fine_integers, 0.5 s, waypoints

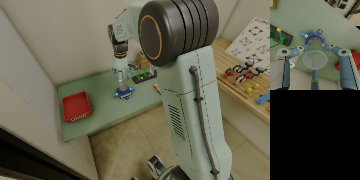R 476 -129 118, 0 1 -100, 24 97 1, 50, tips 0 -33 145, 28 17 146, -29 17 146. Camera 42 158 583, 51 -45 -73, -66 -75 0
47580,-12904,11844,-3796,-31174,-87,5007,0,-3266,14546,2843,1706,14555,-2884,1663,14582

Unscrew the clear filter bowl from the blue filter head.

47605,-12914,12458,13567,-28306,-87,3541,0,757,12332,-1682,-879,11056,1655,-1062,11031
